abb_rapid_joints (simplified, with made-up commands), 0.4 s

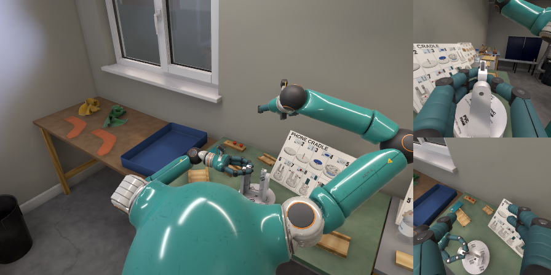R joints 146 81 -65 127 -98 83 -22, 509 -123 404, 79 20 -57, 25 -97 0, 92, tips 0 -55 146, 12 54 147, -12 54 147. L joints 60 39 -23 111 -62 52 -146, 441 -49 171, -14 -99 0, -99 14 1, 7, tips 0 13 145, 12 -12 146, -12 -12 147. Torso joints 326. Base. Camera -435 -154 855, 81 26 -52, 29 -96 -2
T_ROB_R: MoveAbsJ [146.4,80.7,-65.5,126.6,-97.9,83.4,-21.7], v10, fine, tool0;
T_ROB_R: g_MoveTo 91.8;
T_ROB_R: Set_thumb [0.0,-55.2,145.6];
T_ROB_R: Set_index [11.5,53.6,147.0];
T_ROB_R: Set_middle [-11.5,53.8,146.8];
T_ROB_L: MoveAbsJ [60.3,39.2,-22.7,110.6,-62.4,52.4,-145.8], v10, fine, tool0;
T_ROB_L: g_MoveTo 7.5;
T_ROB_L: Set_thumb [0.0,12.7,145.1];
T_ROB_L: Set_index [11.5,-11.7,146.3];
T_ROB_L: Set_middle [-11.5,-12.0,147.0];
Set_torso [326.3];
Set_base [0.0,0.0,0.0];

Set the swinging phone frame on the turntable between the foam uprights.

T_ROB_R: MoveAbsJ [146.5,80.7,-65.4,126.5,-97.9,83.5,-21.7], v10, fine, tool0;
T_ROB_R: g_MoveTo 92.1;
T_ROB_R: Set_index [11.5,54.0,147.0];
T_ROB_R: Set_middle [-11.5,53.8,147.0];
T_ROB_L: MoveAbsJ [60.0,39.2,-23.0,110.3,-62.2,52.3,-146.8], v20, fine, tool0;
T_ROB_L: g_MoveTo 0.0;
T_ROB_L: Set_thumb [0.0,-12.4,132.1];
T_ROB_L: Set_index [11.5,9.2,135.4];
T_ROB_L: Set_middle [-11.5,10.4,136.3];
